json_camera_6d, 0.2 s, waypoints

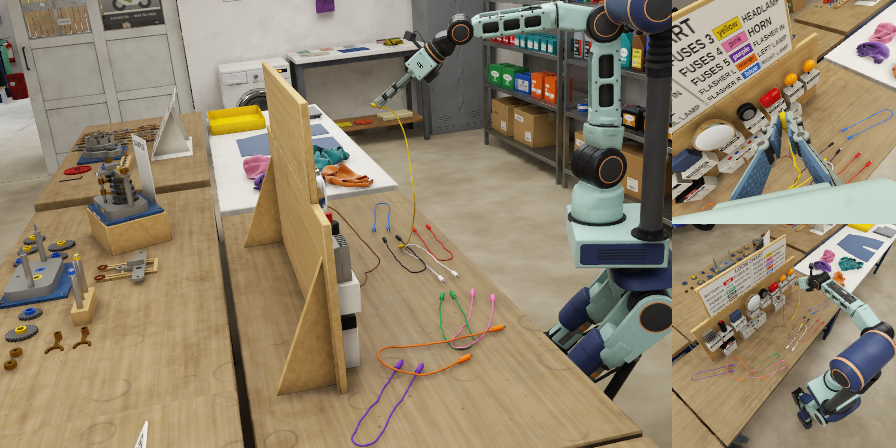R 128 -342 1956, -69 57 45, 30 -34 89, 10. Base. Camera 855, -10 -93 -34
{"arm": {"position": [0.128, -0.342, 1.956], "rotation": [-0.662, -0.747, -0.065, 0.302, -0.344, 0.889], "gripper": 0.010}, "base": [0.000, 0.000, 0.000]}

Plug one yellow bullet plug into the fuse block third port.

{"arm": {"position": [0.114, -0.395, 1.958], "rotation": [-0.654, -0.740, -0.156, 0.173, -0.348, 0.922], "gripper": 0.000}, "base": [0.000, 0.000, 0.000]}
